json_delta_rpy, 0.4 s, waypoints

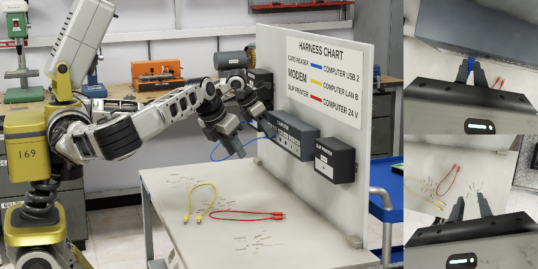R 458 -287 1072, 49 20 -85, 37 -93 0, 31. L 693 82 1010, 51 -3 -86, -2 -100 3, 15. Base. Camera -10 -1727 1514, 25 94 -25, 96 -26 -4

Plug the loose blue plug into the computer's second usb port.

{"right": {"position": {"x": -0.4, "y": 0.3, "z": 0.3}}, "left": {"position": {"x": -1.5, "y": 1.2, "z": 0.1}, "rotation": {"roll": -0.1, "pitch": 0.7, "yaw": 0.0}, "grip": 0.28}, "base": {"forward": -0.3, "left": 0.0, "turn_left": 0.0}}
